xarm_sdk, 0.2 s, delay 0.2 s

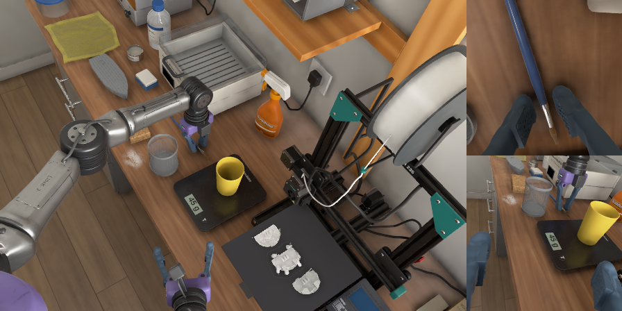R 398 183 156, 39 85 -35, 91 -42 0, 100. L 621 496 18, 1 -9 -100, 99 10 0, 20. Camera 226 -117 1090, 36 41 -84, 83 -54 10
right.set_servo_cartesian([397.6, 182.6, 156.5, -179.7, -69.8, 64.9])
right.set_gripper_position(850)
left.set_servo_cartesian([621.2, 495.5, 17.5, -179.9, 5.2, 95.8])
left.set_gripper_position(168)

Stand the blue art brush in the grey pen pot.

right.set_servo_cartesian([397.6, 182.5, 156.5, -179.6, -69.9, 64.8])
left.set_servo_cartesian([621.2, 495.5, 11.6, -180.0, 5.2, 95.8])
left.set_gripper_position(83)
